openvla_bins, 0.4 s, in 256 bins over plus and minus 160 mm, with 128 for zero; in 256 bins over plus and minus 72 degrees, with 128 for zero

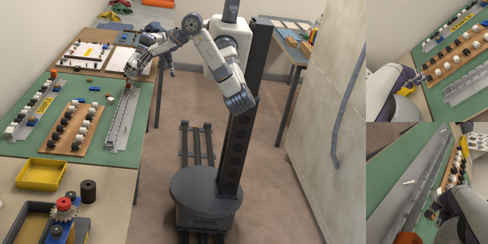R -273 -216 1889, -54 73 42, 0 50 -87, 25, tips 5 19 124, 15 74 126, 6 44 74, -10 40 66, -21 39 59. L -96 -181 1348, -12 87 48, 99 11 5, 96, tips 15 12 123, 21 -106 124, 4 -106 125, -13 -107 122, -28 -104 102. Base. Camera 813, 12 -87 -48

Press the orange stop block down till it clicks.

132 97 111 128 128 128 58 133 129 128 128 128 128 128 128 128 128 128 128 128 128 128 128 128 128 128 128 128 255 128 128 128 128 128 128 128 128 128 128 128 128 128 128 128 128 128 128
